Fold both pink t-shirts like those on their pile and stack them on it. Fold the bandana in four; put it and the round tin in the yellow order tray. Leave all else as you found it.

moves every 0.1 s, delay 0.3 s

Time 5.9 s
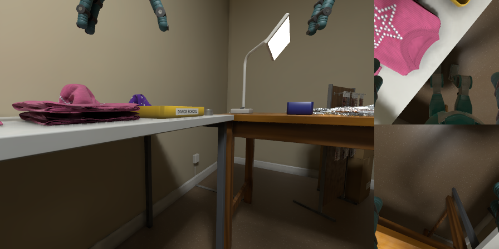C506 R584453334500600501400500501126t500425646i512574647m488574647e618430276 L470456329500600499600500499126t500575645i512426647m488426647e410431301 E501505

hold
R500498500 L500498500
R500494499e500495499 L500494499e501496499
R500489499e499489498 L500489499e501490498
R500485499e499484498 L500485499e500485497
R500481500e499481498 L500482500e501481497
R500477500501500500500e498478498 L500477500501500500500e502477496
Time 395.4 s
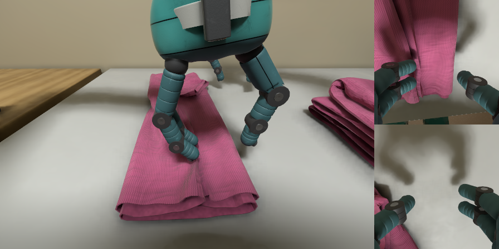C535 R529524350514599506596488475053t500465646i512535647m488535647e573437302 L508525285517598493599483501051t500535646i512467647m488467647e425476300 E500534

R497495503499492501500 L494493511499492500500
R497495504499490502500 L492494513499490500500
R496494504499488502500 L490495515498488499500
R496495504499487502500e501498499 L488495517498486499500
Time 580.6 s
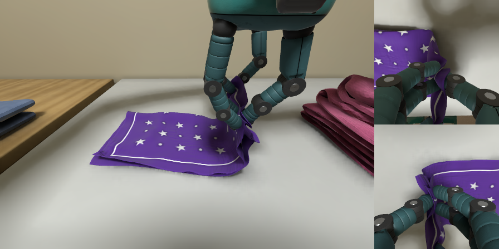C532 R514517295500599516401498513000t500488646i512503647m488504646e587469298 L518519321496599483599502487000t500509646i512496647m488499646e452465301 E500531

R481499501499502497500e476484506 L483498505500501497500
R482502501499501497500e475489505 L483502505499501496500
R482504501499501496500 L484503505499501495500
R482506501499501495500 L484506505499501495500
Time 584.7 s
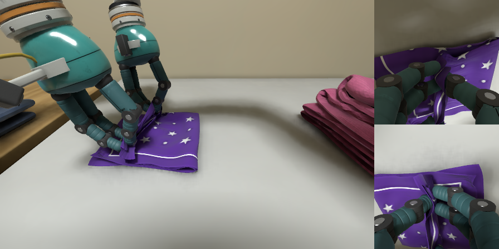C532 R475532301529595509406526522000t500488646i512503647m488504646e531465298 L481533327521595478594474478000t500508646i512496647m488500646e411478294 E500531

R499500499500499500500 L497500502500498499500
R498500500500497500500 L496500502501497500500
R497500500500496500500 L495500502501496500500
R497500499500496500500 L494500502500496500500
R497500499500496500500 L493500502500496500500
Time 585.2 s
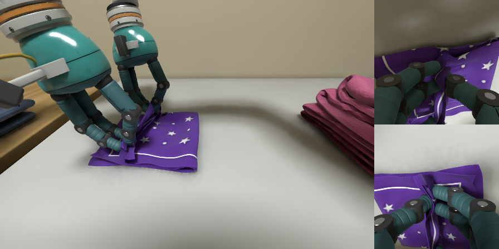C532 R474532302529595509406526521000t500488646i512503647m488504646e531465298 L480533327522595478594474480000t500508646i512496647m488500646e410478293 E500531

R497500500500496501500 L494500502500496500500
R497500500500496501500 L494500502500496500500
R497500500500497500500 L494501502501496500500
R497500500500497500500 L494501501501496500500
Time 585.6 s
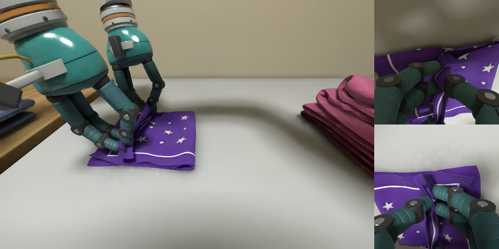C532 R473532302528595511405526515000t500488646i512503647m488504646e531465298 L477533327523595479595474485000t500508646i512496647m488500646e407478292 E500531

R497501499500497500500 L495500501500497500500
L497500501500498500500
R499500500500499500500
L499500501
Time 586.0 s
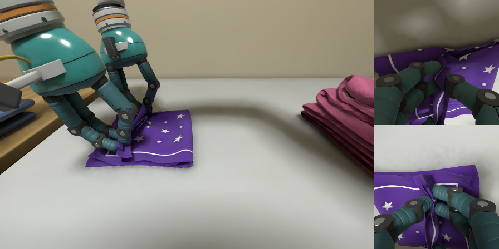C532 R472533302527596513404525510000t500488646i512503647m488504646e530465298 L475534328524595481596474490000t500508646i512496647m488501646e405478291 E500531

hold
hold
hold
R500500499500500503500 L500500500500500503500
R500501499500500507500 L500500500501500507500
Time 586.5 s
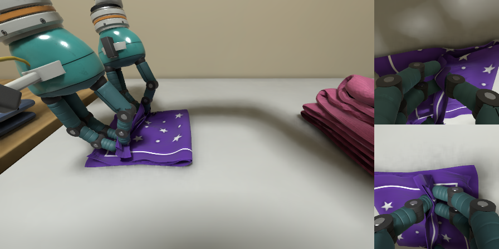C532 R472533302527596513404525509000t500488646i512503647m488504646e530465297 L474534328524595481596474491000t500508646i512496647m488501646e404478290 E500531

R501501500501500510500 L501500500501500510500
R501501500501500512500e523500507 L502500500501500512500
R501501499501500512500t500529484i500477487m500479488 L501500500501500513500
R501501500501500512500t500523488i500481490m500483491 L501500500501500513500
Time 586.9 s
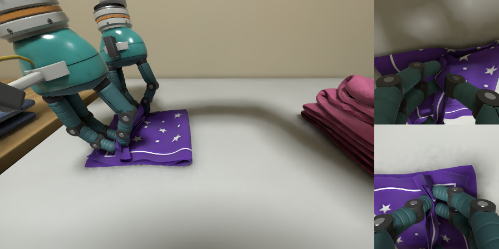C532 R472533302520597513402519509000t500488646i512503647m488504646e532465298 L474534328518597482598480491000t500508646i512496647m488501646e405477291 E500531

R500502500501500511500t500517492i500486493m500488494 L500500500501500511500t500473483i500522488m500518489
R500502500501500508500t500516493i500487494m500489495 L500500500501500509500t500472482i500522487
R500501500500500504500 L500500500t500477486i500518490m500515491
Lt500481490i500515493m500511494
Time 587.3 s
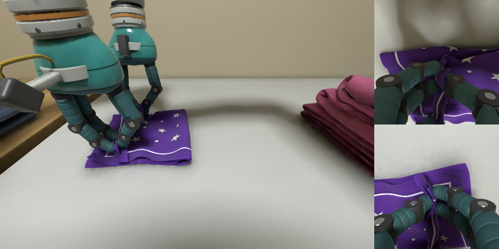C532 R471533302502599515400501509000t500488646i512503647m488504646e542466301 L474534328499598482600499491000t500508646i512496647m488501645e412474295 E500531

Lt500485493i500511495m500508496
hold
hold
hold
hold
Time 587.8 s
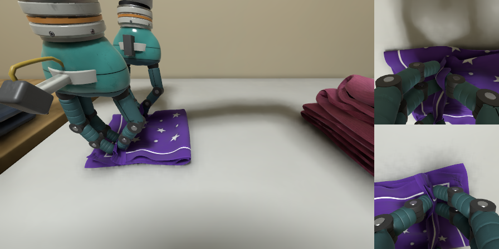C532 R471534302497599515400495509000t500487646i512503647m488504647e547468302 L474534328494598483599505491000t500509646i512496647m488500646e416473297 E500531

R500501500
R500502500
R500503500
hold
R500502500
R500502500
R500502501
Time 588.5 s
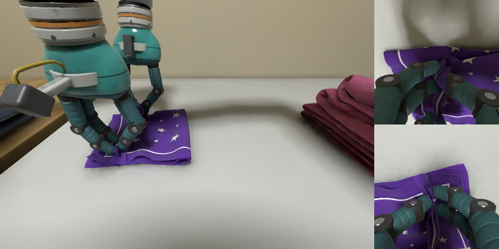C532 R471535302497599515400495509000t500487646i512503647m488504647e547468302 L474534328494598483599505491000t500509646i512496647m488500646e416473297 E500531

R500502501
R500502500
hold
R500501500
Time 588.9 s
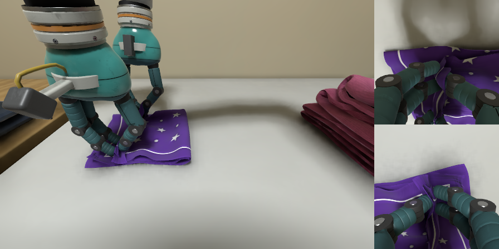C532 R471535302497599515400495509000t500487646i512503647m488505647e546469302 L474534328494598483599505491000t500509646i512496647m488500646e416473297 E500531

hold
R500502500t500518492i500486493m500488494
Rt500520490i500483492m500485493
Rt500523488i500481490m500483491
Rt500526486i500479489m500481490
Rt500528484i500477487m500479488
Rt500531482i500475486m500477487
hold
R500502500
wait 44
L499500500
L498500500500499500500
L497500500500498500500
L496500500500497500500
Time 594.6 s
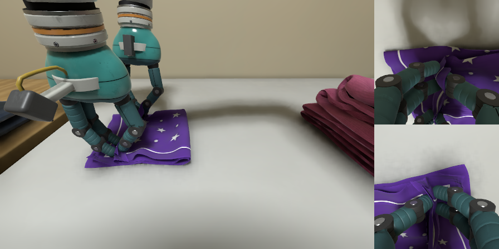C532 R471536302497599515400496509000t500488646i512503647m488505647e546469302 L474534328494598483599505491000t500509646i512496647m488500646e416473297 E500531

L495500500500497500500
L495500500500497500500
L495500500500497500500
L495500500500497500500
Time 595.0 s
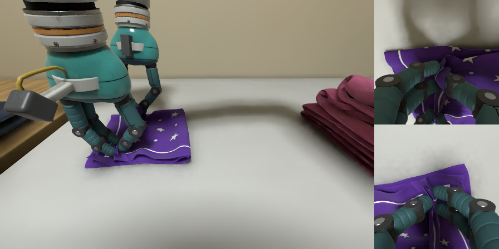C532 R471536302497599515400496509000t500488646i512503647m488505647e546469302 L472534328494598483600505494000t500509646i512496647m488500646e414473296 E500531

L495500500500498500500
L495500500500498500500
L495500500500497500500
L496500500500497500500
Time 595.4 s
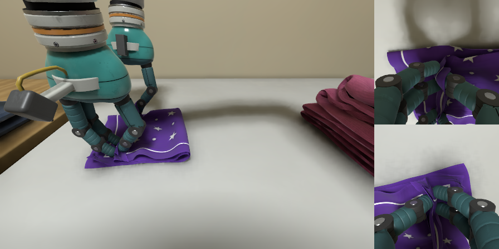C532 R471536302497599515400495509000t500488646i512503647m488505647e546469302 L470534328495598483600505498000t500509646i512496647m488500646e412473295 E500531

L496500500500498500500
hold
L499500500500499500500
hold
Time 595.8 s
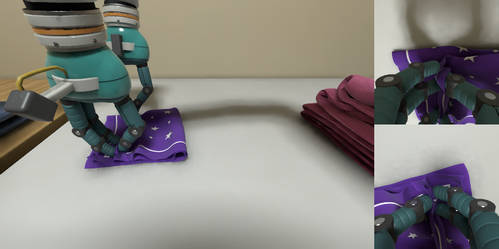C532 R471536302497599515400495509000t500488646i512503647m488505647e546469302 L468534327496598483600505502000t500509646i512496647m488500646e410473295 E500531

hold
hold
hold
hold
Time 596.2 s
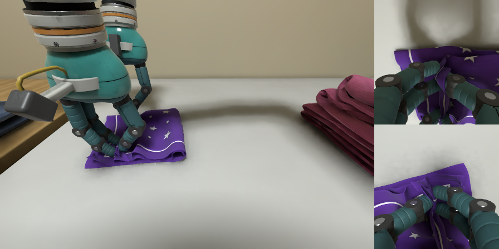C532 R471536302497599515400495509000t500488646i512503647m488505647e546469302 L468534327496598483600505503000t500509646i512496647m488500646e410473294 E500531

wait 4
L500500501500500501500t500486493m500508496
L500500501499500502500t500494496i500503497m500499498
L499500500499500503500t500509499i500488500m500484501
L498500500500499503500t500519500i500478500m500478501
L497500500500499503500t500522501i500476501m500474502
L497500500t500514500i500484500
L497500501500500502500t500505500i500493500m500491500
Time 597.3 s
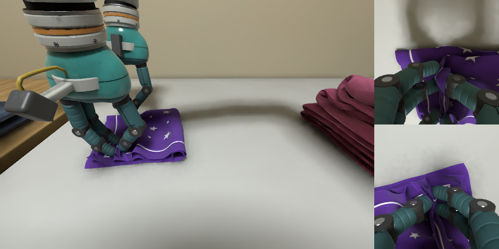C532 R471536302497599515400495509000t500488646i512503647m488505647e546469302 L467534327493598482600507503000t500509645i512494646m488497645e411473295 E500531

L496500501500500503500
L496500500499500503500
L495500500499500503500
L494500500
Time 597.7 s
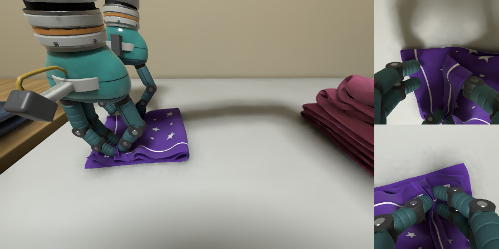C532 R471536302497599515400496509000t500488646i512503647m488505647e546469302 L466534327490598482599511504040t500529645i512472647m488473647e412472295 E500531

L494500500500500502500
L493500500500499503500
L493500500500499503500
L493500500
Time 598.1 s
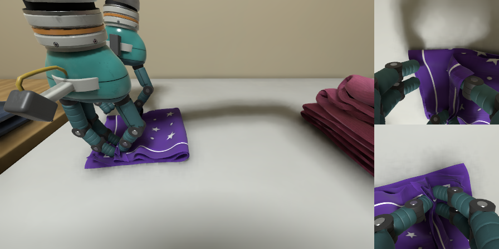C532 R471536302497599515400495509000t500488646i512503647m488505647e546469302 L464533327486597481599515504040t500529645i512472647m488472647e412472295 E500531

L493500500
L493501500
L494501500
L495500500
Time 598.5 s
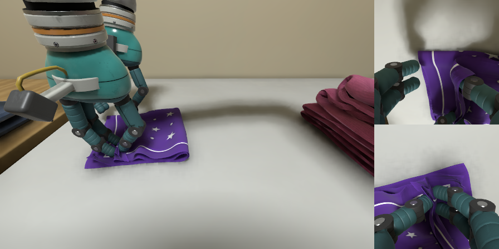C532 R471536302497599515400495509000t500488646i512503647m488505647e546469302 L461533327483597481598518505040t500529645i512472647m488472647e411471295 E500531

L496500500
L496501500
L495501500
L495501500
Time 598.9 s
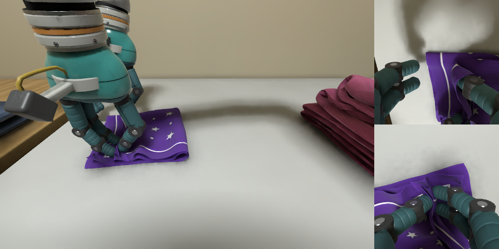C532 R471536302497599515400495509000t500488646i512503647m488505647e546469302 L458534327483597481598518505040t500529645i512472647m488472647e409471294 E500531

L496501500
hold
L499500500
hold
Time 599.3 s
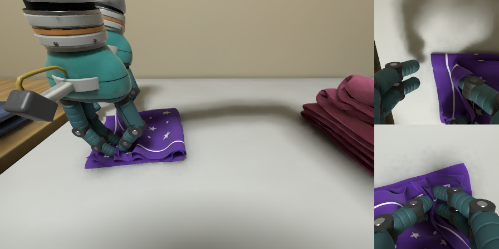C532 R471536302497599515400495509000t500488646i512503647m488505647e546469302 L456534327483597481598518505040t500529646i512472647m488472647e407471294 E500531

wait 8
R499501500
hold
R498500500
R497499500
R496499500
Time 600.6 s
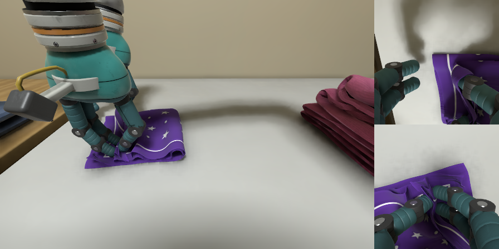C532 R471536302497599515400496509000t500488646i512503647m488505647e546469302 L456534327483597481598518505040t500529646i512472647m488472647e407471293 E500531

R497498500t500526486i500479489m500481490
R497498500t500520490i500484492m500485493
Rt500516493i500487494m500489495
R499500500
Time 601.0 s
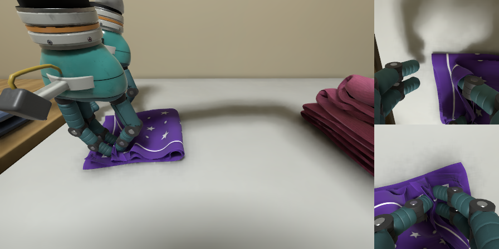C532 R470535302497599515400496509000t500488646i512503647m488505647e545469301 L456534327483597481598518505040t500529646i512472647m488472647e407471293 E500531

hold
hold
hold
R500500500
R500500500500500501500t500514493i500490494m500491495
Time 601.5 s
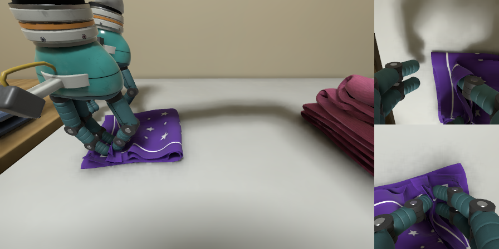C532 R469535302497599515400495509000t500487646i512503647m488505647e544469301 L456534327483597481598518505040t500529646i512472647m488472647e407471293 E500531

R501500500500499501500t500503497i500502498m500503498
R501500500501499501500t500489499i500518499m500517500 L500500500
R500500500501499502500t500483500i500521499m500522500
R499501500500498502500t500483501i500522500m500520501
R498501500500498501500t500491500i500513500
R497500499500498501500t500497500m500505500 L499499500
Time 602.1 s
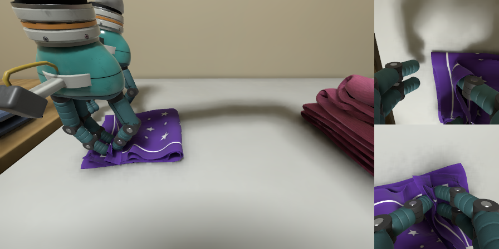C532 R469535302496599516400494508004t500487644i512507646m488509646e545469301 L456534327483597481598518505040t500529646i512472647m488472647e407471293 E500531

R497500499m500501500
R496500500501499501500
R495499500501499502500 L500499500
R495499500500498502500
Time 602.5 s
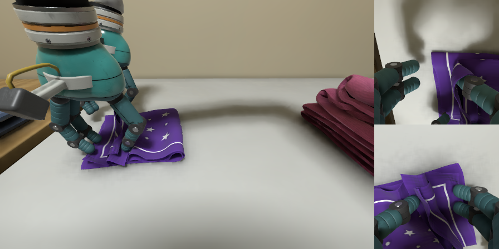C532 R468535302493598516400492505040t500471645i512528646m488528647e546469301 L455534327483597481598518505040t500529646i512472647m488472647e407471293 E500531

R494499500500498501500 L499499500
R493499499500498501500 L499499500
R493498499501499501500 L499498500
R493498500501499501500 L499497500
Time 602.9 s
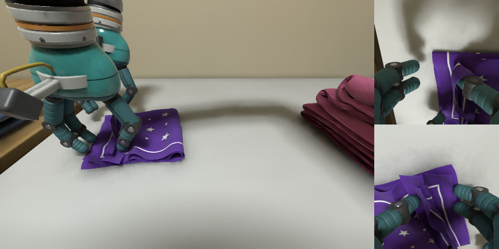C532 R466535302490598517401490503041t500471645i512528646m488528647e545469301 L455533327483597481598518505040t500529646i512472647m488472647e407471293 E500531

R492497500500498502500 L498497500
R493497499 L498497501
R494498499501499501500 L498496501
R494497499501499501500 L498496500
